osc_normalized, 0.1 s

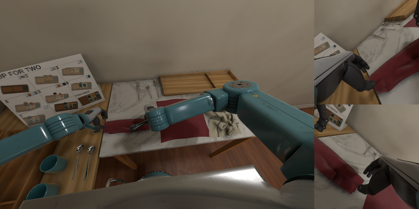R 411 1 908, 4 8 -100, 100 4 4, 37, tips 15 21 125, 21 73 126, 4 73 126. L 424 234 909, 4 -8 -100, -100 3 -5, 39, tips 15 -20 124, 21 -74 125, 4 -74 125. Base. Camera 127 -10 1402, 60 -8 -79, -13 -99 0

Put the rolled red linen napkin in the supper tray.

[0.010, -0.012, -0.032, -0.041, 0.013, -0.018, 0.15, 0.000, 0.006, 0.000, 0.000, -0.006, 0.000, 0.000, 0.000, 0.000, 0.019, 0.001, -0.030, 0.025, 0.015, 0.016, 0.07, 0.000, 0.000, 0.000, 0.000, -0.006, 0.000, 0.000, 0.000, 0.000, 0.000, 0.000, 0.000]
